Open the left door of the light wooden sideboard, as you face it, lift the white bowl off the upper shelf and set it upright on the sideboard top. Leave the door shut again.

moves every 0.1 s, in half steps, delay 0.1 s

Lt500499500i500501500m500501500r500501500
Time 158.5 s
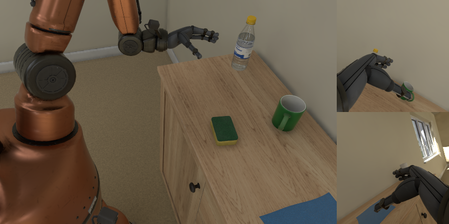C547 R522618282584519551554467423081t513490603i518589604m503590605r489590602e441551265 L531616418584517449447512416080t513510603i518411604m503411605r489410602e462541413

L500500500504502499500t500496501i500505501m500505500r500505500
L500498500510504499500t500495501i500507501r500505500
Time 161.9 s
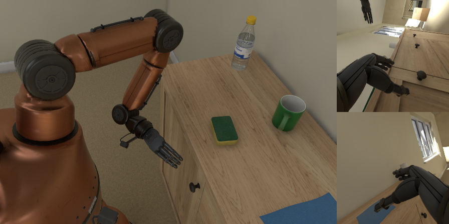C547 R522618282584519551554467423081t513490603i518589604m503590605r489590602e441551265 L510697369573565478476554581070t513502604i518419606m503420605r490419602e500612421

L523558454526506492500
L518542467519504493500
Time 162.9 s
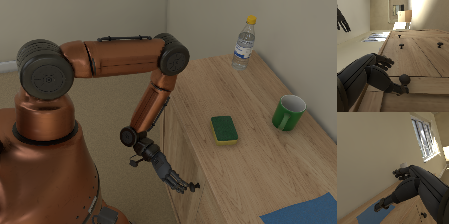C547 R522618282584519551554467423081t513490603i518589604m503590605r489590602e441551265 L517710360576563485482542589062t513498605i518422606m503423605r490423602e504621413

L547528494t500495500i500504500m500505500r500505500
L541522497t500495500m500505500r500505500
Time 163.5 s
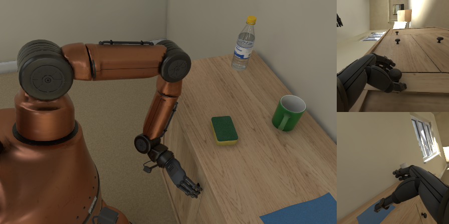C547 R522618282584519551554467423081t513490603i518589604m503590605r489590602e441551265 L527715360576564485482542589047t513491605i518429606m504432605r490432602e505624410

Lt500496500i500504500m500505500r500505500
Lt500496500i500504500m500505500r500505500
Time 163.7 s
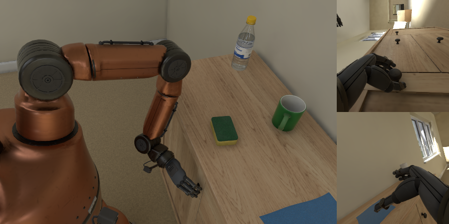C547 R522618282584519551554467423081t513490603i518589604m503590605r489590602e441551265 L527715360576564485482542589042t513488605i518431606m504435605r490434602e505624410

Lt500496500i500505500m500505500r500505500
Lt500496500i500505500m500505500r500505500
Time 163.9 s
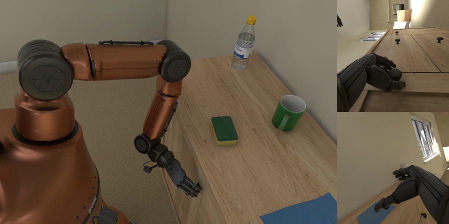C547 R522618282584519551554467423081t513490603i518589604m503590605r489590602e441551265 L527715360576564485482542589037t513486605i517434606m504438605r490437602e505624410

Lt500496500i500506500m500505500r500505500
Lt500496500i500506500m500505500r499505500
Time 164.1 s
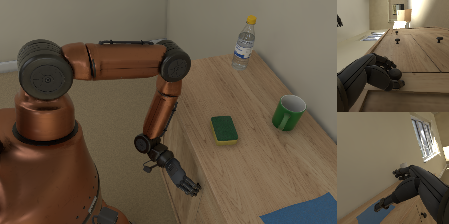C547 R522618282584519551554467423081t513490603i518589604m503590605r489590602e441551265 L527715360576563485482542589033t513484605i517437606m504441605r490439602e505624410

Lt500496500i500506500m499500500r499505500
Lt500501500i500506500m500499500r499505500
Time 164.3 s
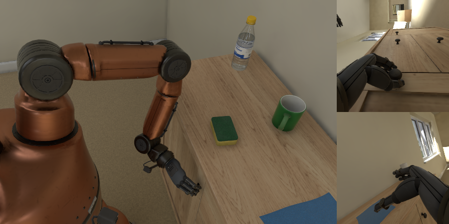C547 R522618282584519551554467423081t513490603i518589604m503590605r489590602e441551265 L526715359576563485483542589029t513483605i517441606m503442606r490441603e505624410

Lr500506500
Lt501486497i500508498m501506498r500507500
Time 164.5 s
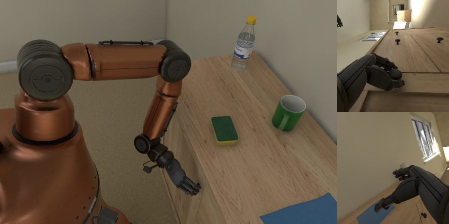C547 R522618282584519551554467423081t513490603i518589604m503590605r489590602e441551265 L526715359576563485483542589029t513484605i518443606m503441606r490443603e505624410

Lt502472492i500514495m500510497
Lt503464486i499520492m500512496
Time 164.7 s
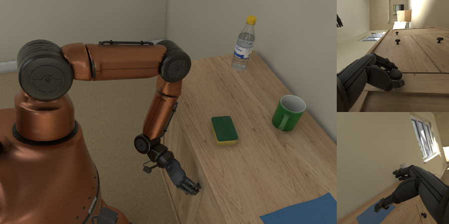C547 R522618282584519551554467423081t513490603i518589604m503590605r489590602e441551265 L526715359576563485483542589025t513482604i518444606m503443605r490445603e505624410

hold
L500498503t503465485i499521492m501511496r500506499
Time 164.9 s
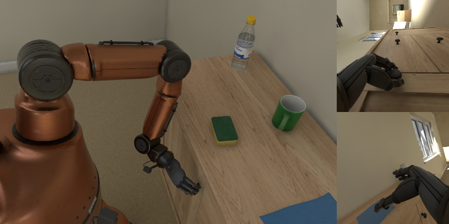C547 R522618282584519551554467423081t513490603i518589604m503590605r489590602e441551265 L526715359576563485483542589023t513480604i518444605m502444605r490445603e505624410

L494498500499502501500
L487498498499504501500
L480498497499504501500
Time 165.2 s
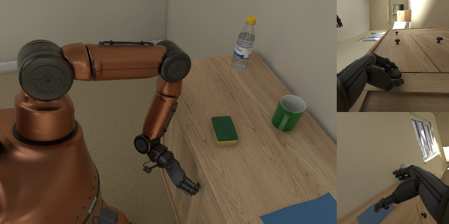C547 R522618282584519551554467423081t513490603i518589604m503590605r489590602e441551265 L526715359576564484483542589022t513480604i520444606m503444605r490446603e505624410

L473498495500506500500t503470488i497519492m501510496r499504499
R497498500 L463496493500510500500t503467486i497521492m501511496
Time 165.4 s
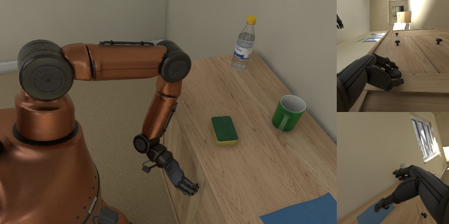C547 R522618282584519551554467423081t513490603i518589604m503590605r489590602e441551265 L524715359575564483484542589022t513479604i520444606m503444605r490448603e505624410

L451496492499512501500i497522491r499501500
L432496490499516501500m502512495
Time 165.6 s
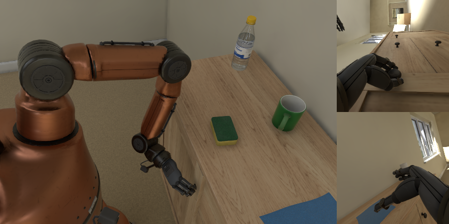C547 R522618282584519551554467423081t513490603i518589604m503590605r489590602e441551265 L521716358575564481487542590022t513479604i518444606m502444606r490450602e505625410

L420496491500520500500r500499500
L408494493500522500500r500501500
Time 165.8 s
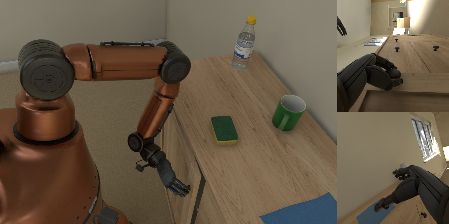C547 R522618282584519551554467423081t513490603i518589604m503590605r489590602e441551265 L516716357574564478491542590023t512479604i515443605m502444606r489450602e505625410

L401494497497524500500
L400494501497528500500
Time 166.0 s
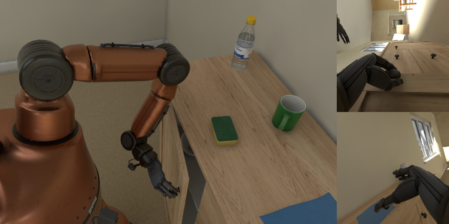C547 R522618281584519551554467423081t513490603i518589604m503590605r489590602e441551265 L504716356571564471500541591022t512479604i514444605m503444606r489450602e504628410

L404494506499528499500
L415494509499524499500
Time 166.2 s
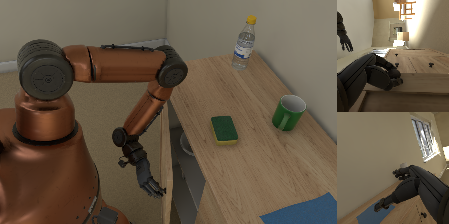C547 R522618282584519551554467423081t513490603i518589604m503590605r489590602e441551265 L496716356568564465507541591023t512479604i514443605m503444606r489450602e503630410

L423494512497520500500
L436494511497518500500
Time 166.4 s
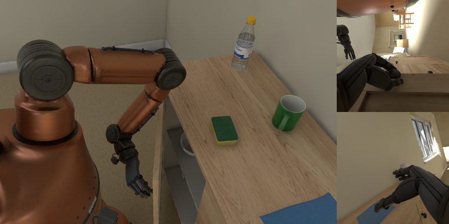C547 R522618282584519551554467423081t513490603i518589604m503590605r489590602e441551265 L486716356565564459516541590023t512479604i514443605m503444606r490450602e502632410

L449494510497514500500
L460494510497512500500
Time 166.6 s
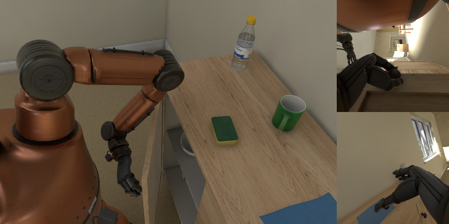C547 R522618282584519551554467423081t513490603i518589604m503590605r489590602e441551265 L478716357562564454523541588022t512479604i514444605m503444606r490450602e501635411

L467494509499510501500
L474494508499508501500
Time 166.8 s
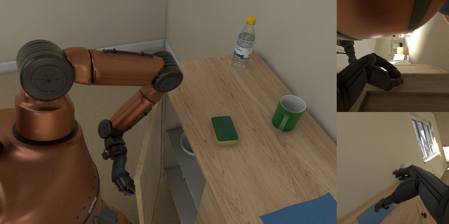C547 R522618282584519551554467423081t513490603i518589604m503590605r489590602e441551265 L474716358560564452526541587022t512479604i514444605m503444606r490450602e500635411

L479494506497506500500
L489494505497504500500
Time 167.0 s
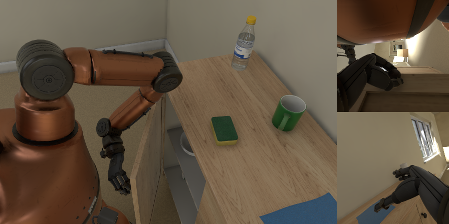C547 R522618282584519551554467423081t513490603i518589604m503590605r489590602e441551265 L472716359558564451528541587022t513479604i514444605m503444606r490451602e500636412

hold
hold
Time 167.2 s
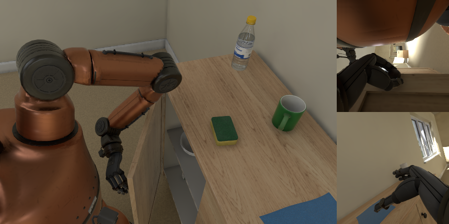C547 R522618282584519551554467423081t513490603i518589604m503590605r489590602e441551265 L471716359558564450529541586022t513479604i514444605m503444606r490451602e500636412

L500500500500500500500
hold
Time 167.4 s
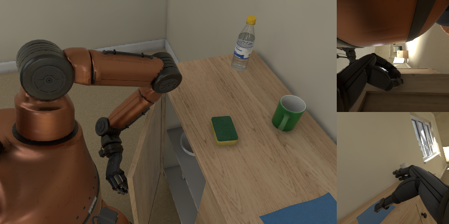C547 R522618282584519551554467423081t513490603i518589604m503590605r489590602e441551265 L471716359558564450529541586022t513479604i514444605m503444606r490451602e500636412

hold
Lt500469487r499498501
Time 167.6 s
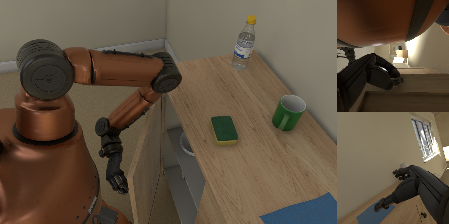C547 R522618282584519551554467423081t513490603i518589604m503590605r489590602e441551265 L471716359558564450529541587020t515478604i514445605m503445606r490451602e500636411

L500500500500500500500
hold
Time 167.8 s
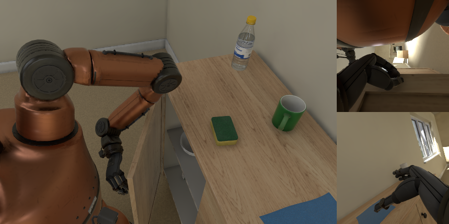C547 R522618282584519551554467423081t513490603i518589604m503590605r489590602e441551265 L471716359558564450529541586020t515478604i514445605m503445606r490451601e500636411

L499498501
Lt498471487
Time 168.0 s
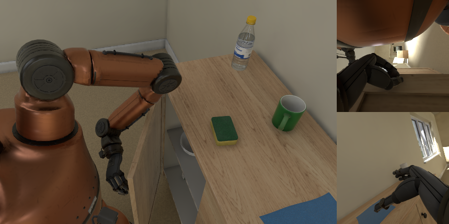C547 R522618282584519551554467423081t513490603i518589604m503590605r489590602e441551265 L471716358558564450529541586018t515476604i513446605m503445605r489451601e500637411

hold
Lt498485495i502512496m501506497r500499501
Lt501500500i500501500m500501500r500501500
Lt500502500i499498500m500498500r500498500
Lt500503500i499496500m500496500r500495500
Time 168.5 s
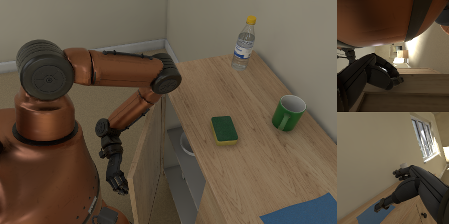C547 R522618282584519551554467423081t513490603i518589604m503590605r489590602e441551265 L471716358558564450529541586021t516478604i514444605m503445606r490452601e500637411

Lt499509500i500490500m500490499r500487500
Lt498513500i501486500m501488499r500480501
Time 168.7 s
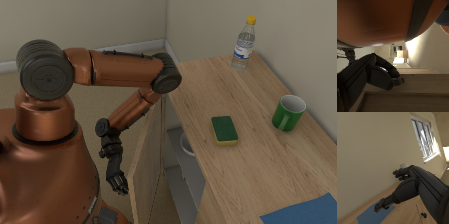C547 R522618282584519551554467423081t513490603i518589604m503590605r489590602e441551265 L471716359558564450529541587026t516480604i513442605m503442606r490449601e500636411

Lt498509500i503492500r500485501
Lt498503500m501497500r500492500
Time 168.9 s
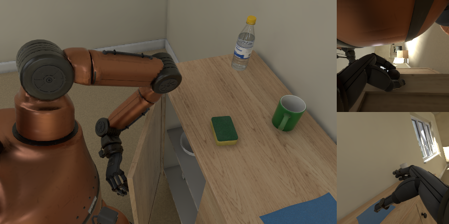C547 R522618282584519551554467423081t513490603i518589604m503590605r489590602e441551265 L471716359558564450529541587038t515486604i514435605m503435605r489439602e500636412

Li503501500r500499500
hold
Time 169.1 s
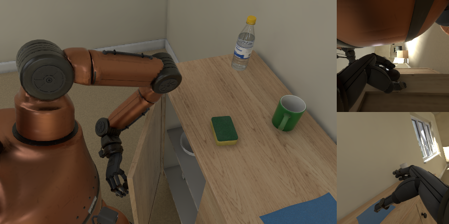C547 R522618282584519551554467423081t513490603i518589604m503590605r489590602e441551265 L471716359558564450529541587045t513489604i516432605m504432605r489432602e500636412

L500488506
L500466517497502500500
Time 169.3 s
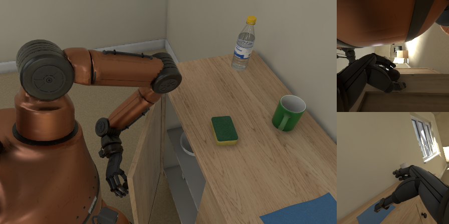C547 R522618282584519551554467423081t513490603i518589604m503590605r489590602e441551265 L471716359558564450529541587044t513489604i517432605m504432605r490432602e500636412

L499450528500504500500
L499442537506506500500
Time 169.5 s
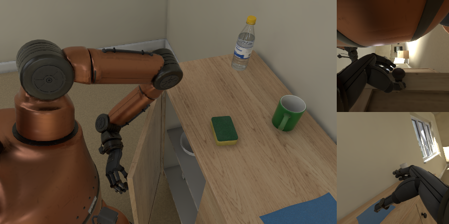C547 R522618282584519551554467423081t513490603i518589604m503590605r489590602e441551265 L471710362557564449530541586044t513489604i517432605m504432605r490432602e501631413

L500438550514512500500
L500432561523518498500
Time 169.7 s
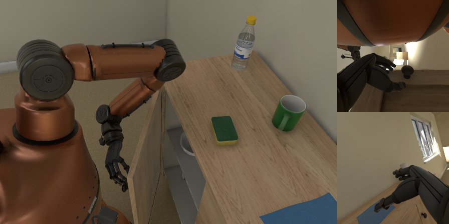C547 R522618282584519551554467423081t513490603i518589604m503590605r489590602e441551265 L471703367555567450533537587044t513489604i517432605m504432605r490432602e503621414

L502430567526520495500e520388486
L507432568527522494500
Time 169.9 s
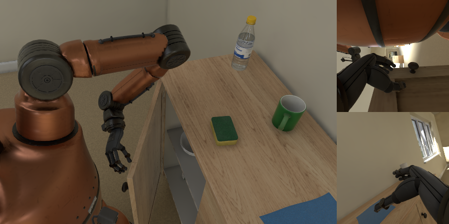C547 R522618282584519551554467423081t513490603i518589604m503590605r489590602e441551265 L471697373553570452539530587044t513489604i517432605m504432605r490432602e504615414

L511436564529522492500
L515442557527520491500
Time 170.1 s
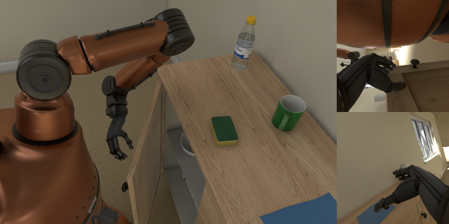C547 R522618282584519551554467423081t513490603i518589604m503590605r489590602e441551265 L471690381551573456547520586044t513489604i517432605m504432605r490432602e506602412

L521448554526520489500
L527456549526520487500
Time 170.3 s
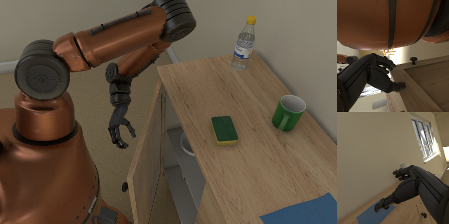C547 R522618282584519551554467423081t513490603i518589604m503590605r489590602e441551265 L474683388551576460555506583044t513489604i517432605m504432605r490432602e505585408

L536462541524520485500e487422460
L542468532524520485500e487432454
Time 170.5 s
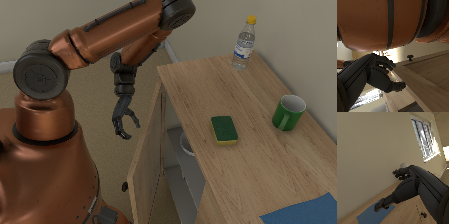C547 R522618282584519551554467423081t513490603i518589604m503590605r489590602e441551265 L478678393553577464562495579044t513489604i517432605m504432605r490432602e503576403

L553474521526520484500e484436451
L562484507526520484500e486444447
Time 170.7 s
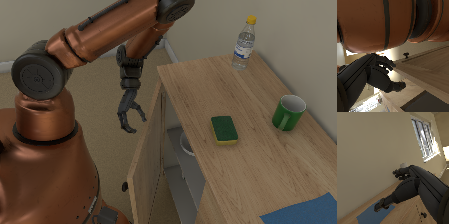C547 R522618282584519551554467423081t513490603i518589604m503590605r489590602e441551265 L484675396555577467567484572044t513489604i517432605m504432605r490432602e501569398

L568496491526518487500e490456437
L573506472527518491500e494466426
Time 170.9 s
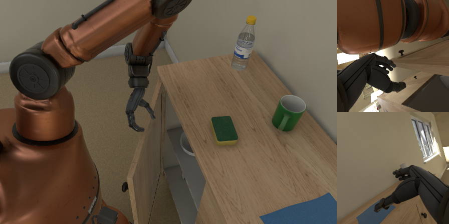C547 R522618282584519551554467423081t513490603i518589604m503590605r489590602e441551265 L491675395556577470571473565044t513489604i517432605m504432605r490432602e500564391

L570512461530518494500e497474418
L558516456533516497500
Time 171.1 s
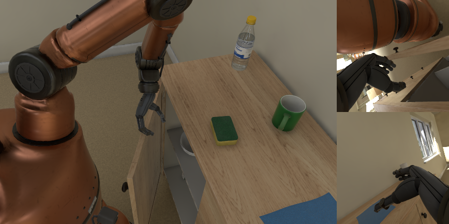C547 R522618282584519551554467423081t513490603i518589604m503590605r489590602e441551265 L499676391556579475575465556044t513489604i517432605m504432605r490432602e500561383

L542520457533514497500
L531520463533512497500
